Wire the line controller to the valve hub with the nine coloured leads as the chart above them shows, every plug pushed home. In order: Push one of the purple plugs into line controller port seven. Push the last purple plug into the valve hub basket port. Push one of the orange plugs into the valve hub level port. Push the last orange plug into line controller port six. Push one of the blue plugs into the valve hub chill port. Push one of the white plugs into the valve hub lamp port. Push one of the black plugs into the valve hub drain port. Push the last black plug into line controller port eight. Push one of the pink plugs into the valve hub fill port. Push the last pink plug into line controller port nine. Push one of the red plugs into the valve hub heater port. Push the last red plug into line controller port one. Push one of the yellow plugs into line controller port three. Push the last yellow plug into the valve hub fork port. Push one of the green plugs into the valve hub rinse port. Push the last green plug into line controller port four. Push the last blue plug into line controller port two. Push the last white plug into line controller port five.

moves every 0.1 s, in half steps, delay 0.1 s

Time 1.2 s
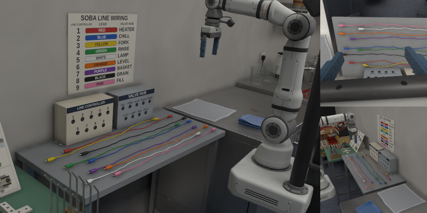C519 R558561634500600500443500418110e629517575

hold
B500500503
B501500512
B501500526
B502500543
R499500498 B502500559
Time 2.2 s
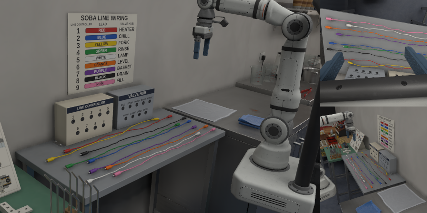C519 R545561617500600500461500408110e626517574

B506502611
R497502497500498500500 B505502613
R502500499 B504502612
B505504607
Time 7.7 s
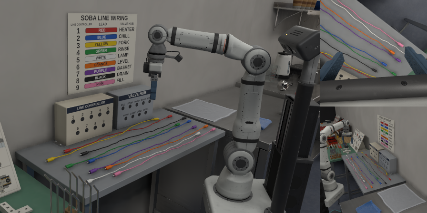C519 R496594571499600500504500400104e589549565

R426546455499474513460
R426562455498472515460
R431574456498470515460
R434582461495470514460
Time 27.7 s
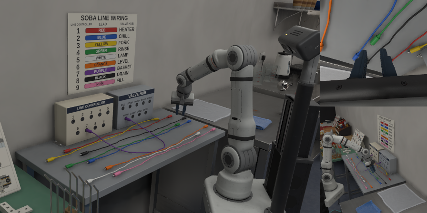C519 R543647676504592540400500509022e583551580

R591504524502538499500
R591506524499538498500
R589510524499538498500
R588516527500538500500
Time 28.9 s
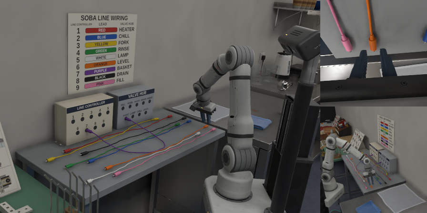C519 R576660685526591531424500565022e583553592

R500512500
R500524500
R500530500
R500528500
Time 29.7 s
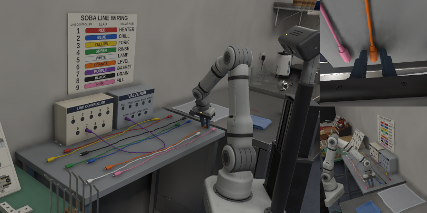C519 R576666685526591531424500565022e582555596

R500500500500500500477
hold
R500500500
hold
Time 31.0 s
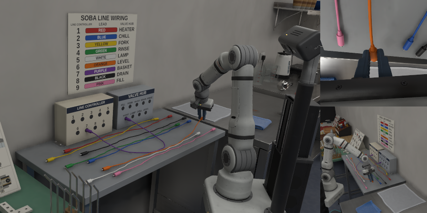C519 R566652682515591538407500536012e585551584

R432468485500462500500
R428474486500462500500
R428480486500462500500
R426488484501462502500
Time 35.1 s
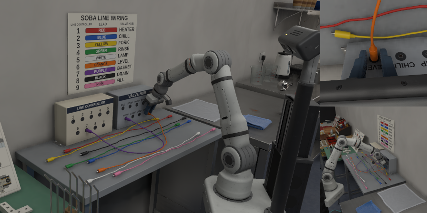C519 R495655689468590528435500424023e563561604

R508460461
R501456432500492500500
R490464407500482500500
R479476394499474498500
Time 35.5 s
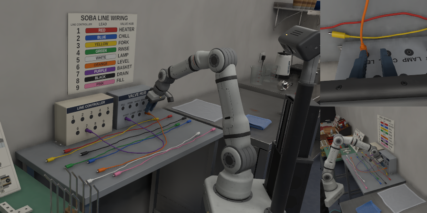C519 R495647676466590526440500420023e569556594

R473486389499470498500
R469496388498468499500
R468500386498466501500
R466502387498466501500
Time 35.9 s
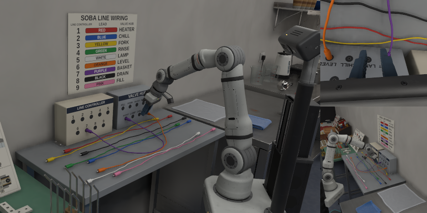C519 R489646653462591518459501409023e573553583

R466502387498466501500
R464504387498468499500
R464504387499468498500
R463504388500466500500
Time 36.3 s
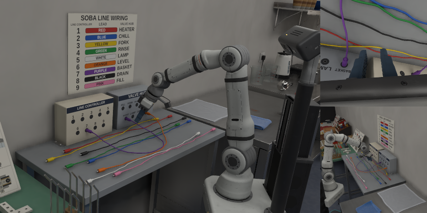C519 R482646629459591509481501402023e575551577

R464504387498466501500
R464504387498468499500
R464502387498468499500
R464502387498466501500
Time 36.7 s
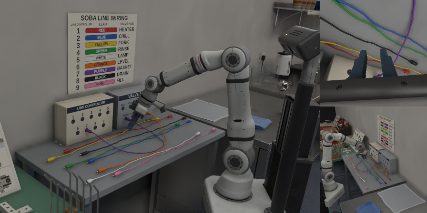C519 R474647606459591499504500400023e575551573

R464504387498466501500
R464504387500466500500
R463504388500468500500
R463504388498468501500
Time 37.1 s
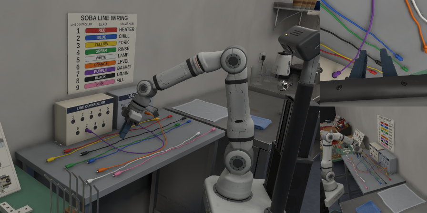C519 R467648582460591489528501404023e572551570

R463506388498466501500
R463508388500466500500
R465514389499468498500
R466526395498468499500
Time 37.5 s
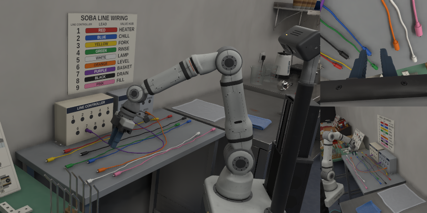C519 R460650559465592481549501413023e564553566

R470538409498468501500
R478546440498470501500
R488546470500476500500
R496530491500486500500
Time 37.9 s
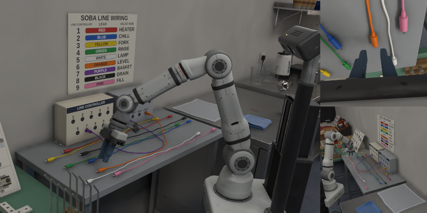C519 R456658546470592474566500425023e554556564

R499510496
hold
R500500500
R500502500
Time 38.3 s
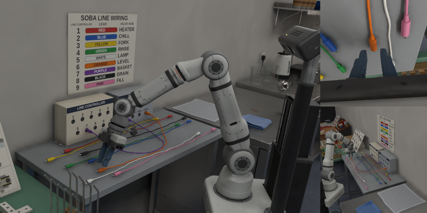C519 R455660545470592473568500426023e553557564

R500512500
R500524500500498500500
R500530500
R500526500
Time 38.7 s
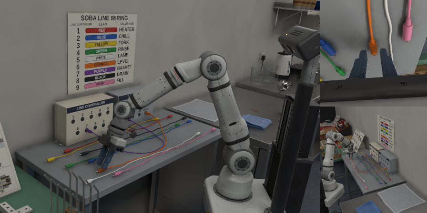C519 R455664545471592473568500427023e551558564

R500518500
R500512500
hold
hold
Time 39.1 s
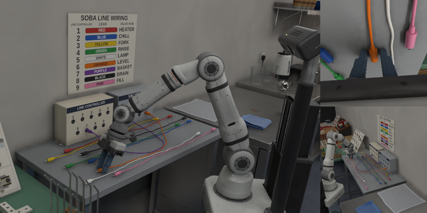C519 R455666545470591473568500427023e549558564

R500500500500500500477
hold
hold
hold
hold
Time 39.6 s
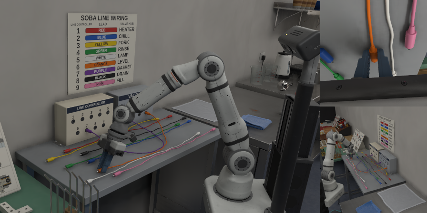C519 R455666545470591473568500427012e549558564

hold
R499482502500510500500
R498462507500522500500
R494446518500532500500
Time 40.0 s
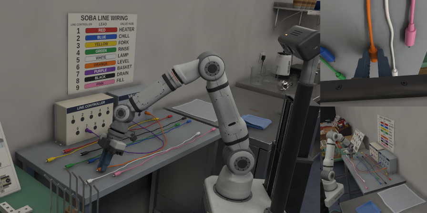C519 R455663546469592475563500422012e552557564

R489442530500536500500
R481442540500538500500
R480446549500538500500
R477452556500540500500
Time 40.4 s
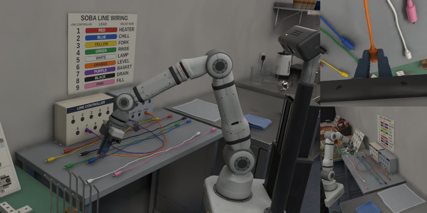C519 R452651554463591484540500408012e557555564

R476458558500540500500
R474462560500538500500
R473466563500538500500
R473472565501538502500
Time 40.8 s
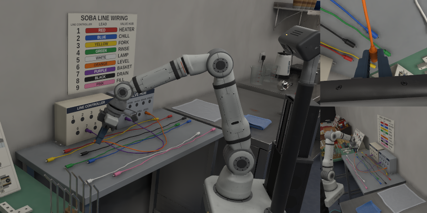C519 R446642568460592496509499400012e557555566

R474474567500538500500
R472480567502540499500
R468490568502540499500
R465504565501538502500
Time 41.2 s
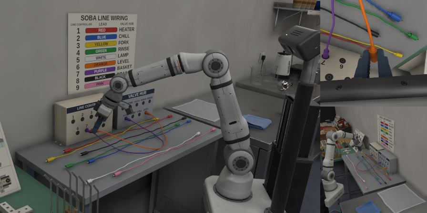C519 R441639580460592506484500401012e553557569

R467518564500538500500
R467534556500538500500
R466546546500538500500
R470554537501538502500
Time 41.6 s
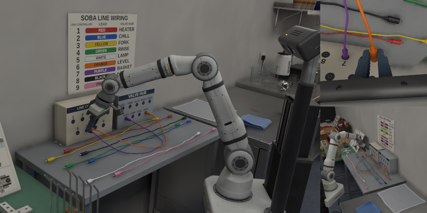C519 R434646592464592516458500409012e543562571

R475554529501538502500
R480546520502534499500
R485534512500528500500
R493518506500516500500
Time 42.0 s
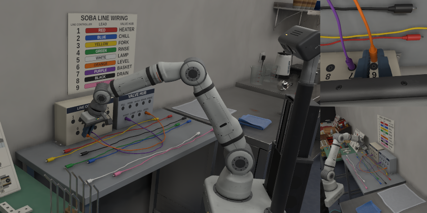C519 R429655597469592525437500422012e534567572

R499504502
hold
R500500500500500500500
hold
R501498502
R492498508
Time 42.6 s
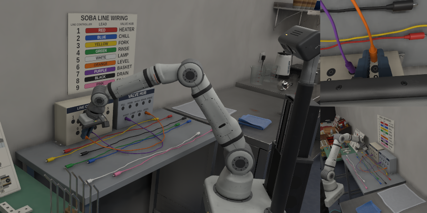C519 R429656597470592526435500424012e533568572

R482498517
R478500518
R482500517
R483500515
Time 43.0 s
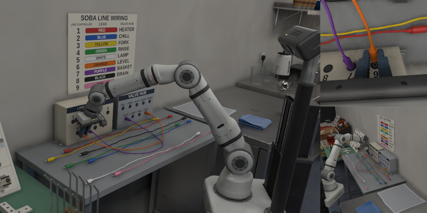C519 R425656601470592526435500424012e530570573

R481500515
R481500515
R482500517
R483500515
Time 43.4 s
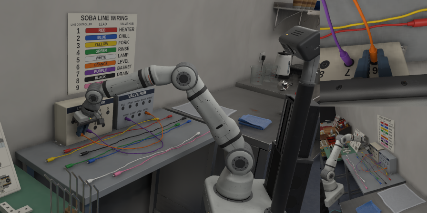C519 R422656603471592525435500424012e527573575

R487500512
R493500506
R497500503
hold
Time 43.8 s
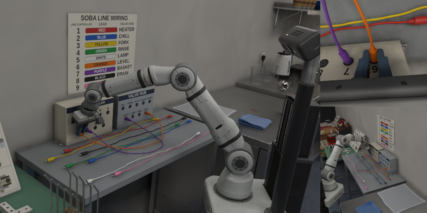C519 R422656603470592526435500424012e527573575

hold
R499500502501500502510
hold
R500500500
R502496499
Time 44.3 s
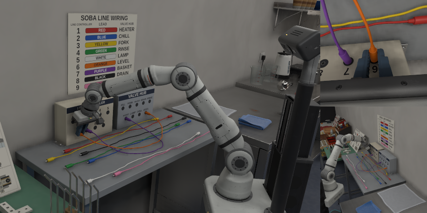C519 R422656603470592526435500424022e528573575

R513476495
R527452493500502500500
R550434501500508500500
R570432515500516500500
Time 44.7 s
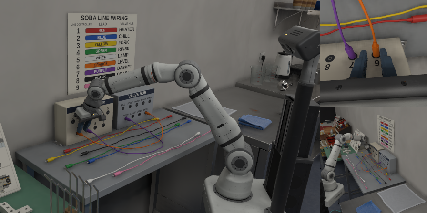C519 R427648603470592527433500425022e534568574

R586446536500524500500
R592464551500528500500
R594480558499530498500
R593490565499530498500
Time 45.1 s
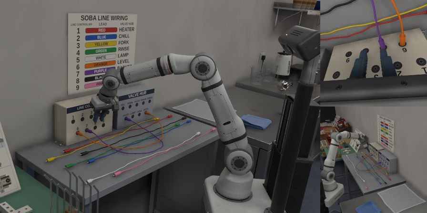C519 R446639612475592532421500439022e548559574

R592498567500530500500
R590504569500530500500
R589506572502530499500
R589508572501530498500
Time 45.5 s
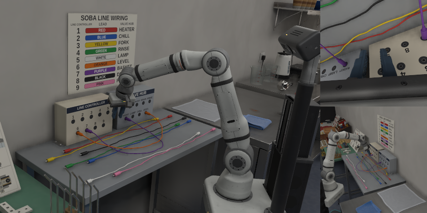C519 R465639626482591536409499458022e559555576

R589510572499530498500
R589510572499530498500
R589510572500530500500
R587510570502530499500
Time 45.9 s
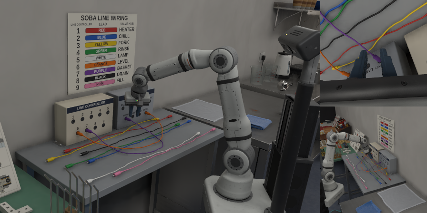C519 R483642641491592539402500478022e566553578

R587510572502530499500
R587508572501530498500
R589508572499530498500
R588510570500528500500
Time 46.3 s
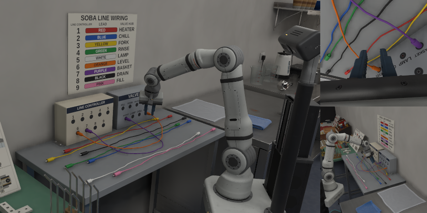C519 R502644657500592540400500499022e570553581

R587510572500528500500
R589510572502530499500
R587510572501530498500
R587510570501530498500
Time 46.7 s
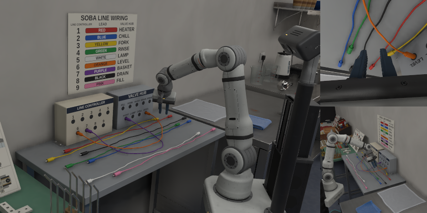C519 R520646671508592539402500520022e573553585

R587510572500530500500
R589510572500530500500
R589512572502530499500
R585518571501530498500
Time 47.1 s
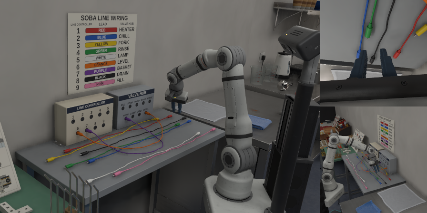C519 R539648686516592537409500541022e574555593

R579530566501528498500
R568542557500528500500
R547546537500526500500
R524544521502522499500
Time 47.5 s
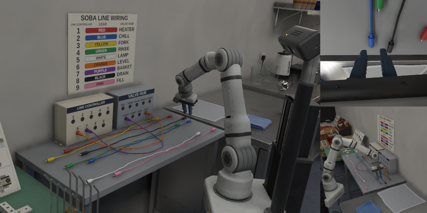C519 R553656698523592532419500559022e574559604

R506526509502512499500
hold
R500500500
hold
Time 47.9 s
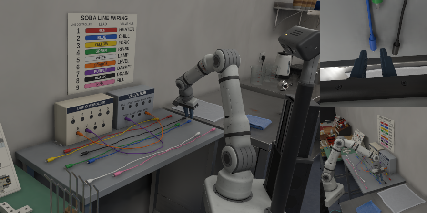C519 R554660699525591532422500563022e573560606

R500502500
R500510500
R500522500
R500530500
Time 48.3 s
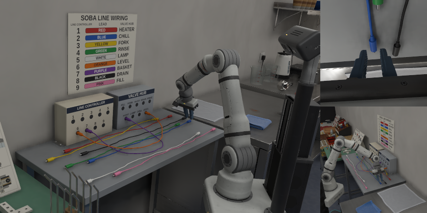C519 R554662699525591532422500563022e572560607

R499528498
R499520498
R500512500
hold
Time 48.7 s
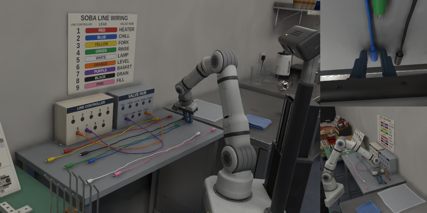C519 R554666699525591532422500563022e572561609

hold
R500500500500500500478
hold
hold
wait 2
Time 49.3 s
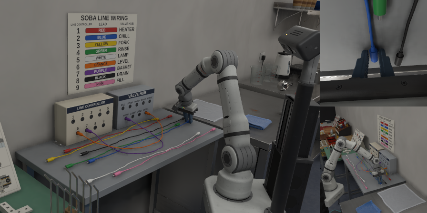C519 R554667699525591532422500563013e572561609

hold
hold
hold
R498478499500488500500
R493456496500476500500
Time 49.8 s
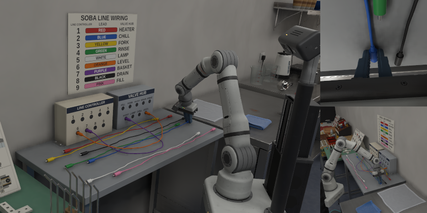C519 R554665699525591532420500560012e572561608

R482434488500468500500
R473430482500462500500
R458430474500460500500
R450436466500460500500
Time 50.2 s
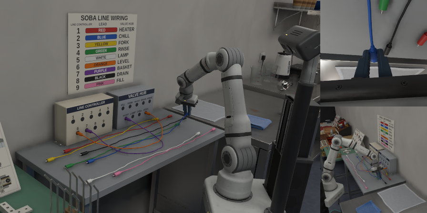C519 R548651695515591538407500538012e576556598

R442446461499460498500
R437454456500458500500
R434464453498458501500
R434470451498460501500
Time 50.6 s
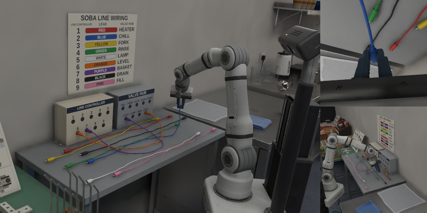C519 R535641686504591541400500509012e578553588

R429478450500460500500
R429484448500460500500
R427490449500460500500
R423494452498458501500
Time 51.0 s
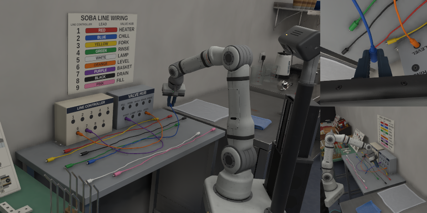C519 R518637675491591540403501476012e578552583

R421502459498458501500
R420510469499460502500
R426532486501460502500
R435552503500460500500
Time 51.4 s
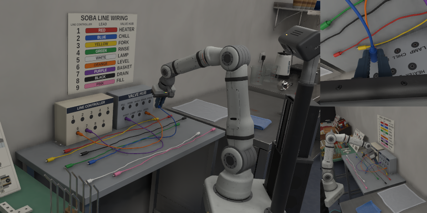C519 R504640669481591536412500452012e574552584

R448564514500458500500
R459566519501460502500
R473554517501464502500
R483540513500470500500
